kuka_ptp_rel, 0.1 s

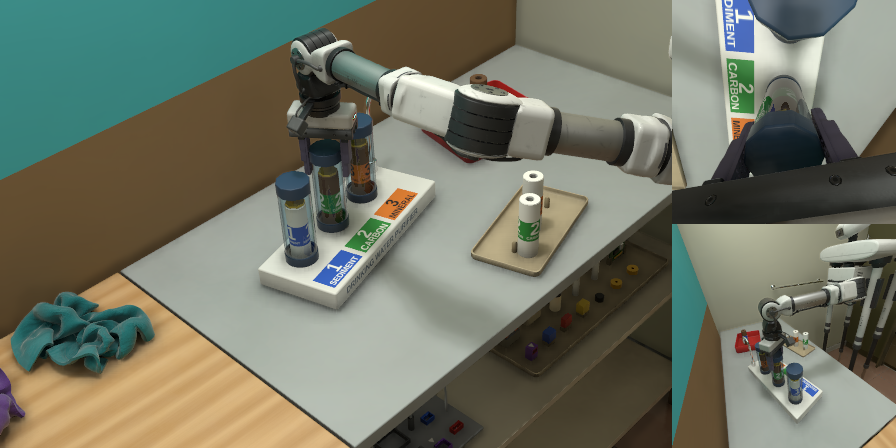R joints -57 108 102 68 69 86 -131, 820 245 1015, 0 0 -100, 85 53 0, 57. Torso joints 667. Base. Camera -278 1194 1949, 61 -53 -59, -70 -71 -8

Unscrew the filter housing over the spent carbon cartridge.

PTP_REL {A1 0.18, A2 0.63, A3 1.00, A4 -0.04, A5 -0.99, A6 -0.59, A7 -10.46}
GRIP(47.6)
